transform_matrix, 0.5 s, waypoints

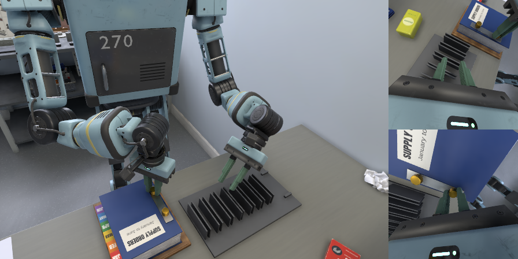R 402 -38 818, 0 -1 -100, -72 -70 1, 18. L 476 159 849, 29 -65 -71, -92 -40 0, 30. Base. Camera 852 -145 1385, -71 35 -61, 39 92 7
right matrix: 0.697 -0.717 -0.004 0.402 -0.717 -0.697 -0.010 -0.038 0.005 0.010 -1.000 0.818; gripper: 0.018
left matrix: 0.279 -0.917 0.286 0.476 -0.648 -0.399 -0.649 0.159 0.709 -0.004 -0.706 0.849; gripper: 0.030
base: 0.000 0.000 0.000

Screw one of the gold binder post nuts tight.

right matrix: 0.007 -1.000 0.004 0.403 -1.000 -0.007 -0.004 -0.037 0.004 -0.004 -1.000 0.820; gripper: 0.000
left matrix: 0.280 -0.917 0.285 0.476 -0.648 -0.400 -0.649 0.160 0.709 -0.004 -0.706 0.848
